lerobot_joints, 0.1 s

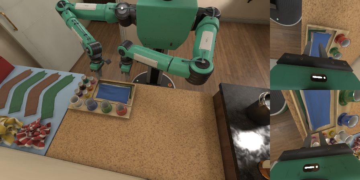R joints 57 92 -74 141 64 -70 -34, 379 -392 112, 27 -2 -96, 96 -3 27, 28. L joints 89 -8 -93 103 -99 90 20, 380 -182 157, 12 -1 -99, 99 -1 12, 28. Torso joints 628. Base. Camera 873 -22 817, -51 -12 -85, -18 98 -3
{"right_j1.pos": 57.3, "right_j2.pos": 92.5, "right_j3.pos": -73.9, "right_j4.pos": 141.5, "right_j5.pos": 63.9, "right_j6.pos": -70.3, "right_j7.pos": -34.1, "right_grip.pos": 25, "left_j1.pos": 88.9, "left_j2.pos": -7.9, "left_j3.pos": -92.6, "left_j4.pos": 102.8, "left_j5.pos": -98.6, "left_j6.pos": 89.8, "left_j7.pos": 20.5, "left_grip.pos": 25, "t1.pos": 628.0, "forward.pos": 0.0, "left.pos": 0.0, "turn_left.pos": 0.0}

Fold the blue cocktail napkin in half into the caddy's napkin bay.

{"right_j1.pos": 60.2, "right_j2.pos": 93.1, "right_j3.pos": -70.0, "right_j4.pos": 140.2, "right_j5.pos": 74.7, "right_j6.pos": -76.4, "right_j7.pos": -39.3, "right_grip.pos": 25, "left_j1.pos": 89.3, "left_j2.pos": -2.8, "left_j3.pos": -89.2, "left_j4.pos": 106.6, "left_j5.pos": -93.0, "left_j6.pos": 91.5, "left_j7.pos": 19.4, "left_grip.pos": 25, "t1.pos": 628.0, "forward.pos": 0.1, "left.pos": 0.0, "turn_left.pos": 0.0}
